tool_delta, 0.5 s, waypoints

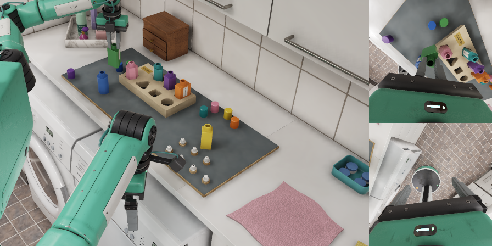R -81 796 697, 0 100 0, -3 0 -100, 110. L -239 921 1598, 0 100 1, 99 0 -12, 21. Base. Camera 1101, 2 63 78, 100 -3 0

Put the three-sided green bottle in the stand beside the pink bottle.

R500500500500500500500 L463589474500500516479 B500500500
